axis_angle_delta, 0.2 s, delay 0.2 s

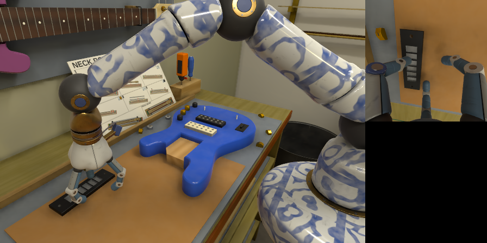R 559 291 45, 11 -6 -99, -92 37 -12, 69, tips 0 -42 144, 38 21 144, -36 22 144. Base. Camera 139 558 459, 49 -75 -45, -83 -56 3

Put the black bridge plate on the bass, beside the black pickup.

position: 1.1 -0.5 1.2; rotation: -0.09 -0.03 -1.00 41.2; gripper: 6.7; thumb: 0.0 0.0 -0.1; index: -0.2 -0.1 0.0; middle: 0.0 0.0 0.0
base: 0.0 0.0 0.0
